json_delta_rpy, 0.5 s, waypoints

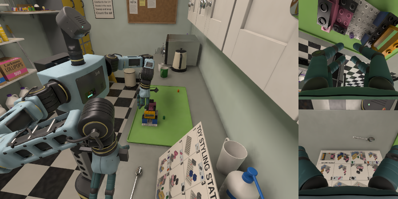R 466 -352 222, 0 0 -100, -25 97 0, 112, tips 19 -95 113, 19 94 113, -19 94 113, -19 -94 113. L 325 154 96, -14 -9 -99, 64 -76 -2, 19, tips 19 18 130, 19 -17 131, -19 -14 131, -19 15 131. Base. Camera 646 -520 636, -31 77 -55, 93 37 0

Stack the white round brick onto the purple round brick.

{"right": {"position": {"x": -0.6, "y": 1.5, "z": 1.1}, "rotation": {"roll": -0.1, "pitch": -0.1, "yaw": 0.0}, "index": {"index_x": 0.0, "index_y": 0.3, "index_z": -0.2}, "middle": {"middle_x": 0.0, "middle_y": 0.3, "middle_z": -0.3}, "ring": {"ring_x": 0.0, "ring_y": -0.3, "ring_z": -0.2}}, "left": {"position": {"x": -61.0, "y": 196.8, "z": 15.4}, "rotation": {"roll": -0.5, "pitch": -0.2, "yaw": -32.0}, "grip": 0.18, "thumb": {"thumb_x": 0.0, "thumb_y": -0.1, "thumb_z": 1.0}, "index": {"index_x": 0.0, "index_y": -0.2, "index_z": 0.0}, "middle": {"middle_x": 0.0, "middle_y": -3.6, "middle_z": -0.1}, "ring": {"ring_x": 0.0, "ring_y": 3.6, "ring_z": 0.0}}}
